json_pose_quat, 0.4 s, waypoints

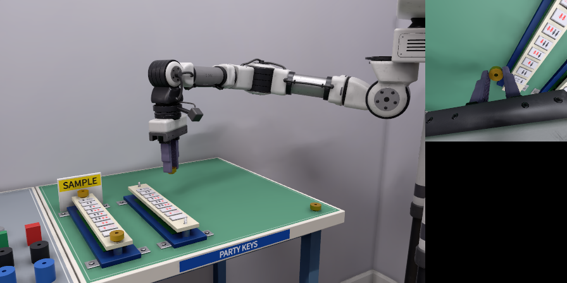R 714 355 910, -3 0 -100, -3 100 0, 24. Base. Camera 239 1177 1186, 39 -89 -22, -92 -40 -1
{"arm": {"position": [0.714, 0.355, 0.910], "rotation": [0.015, 0.017, -1.000, -0.001], "gripper": 0.024}, "base": [0.000, 0.000, 0.000]}

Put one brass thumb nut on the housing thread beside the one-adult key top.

{"arm": {"position": [0.780, 0.381, 0.905], "rotation": [0.014, 0.262, -0.965, -0.002], "gripper": 0.017}}
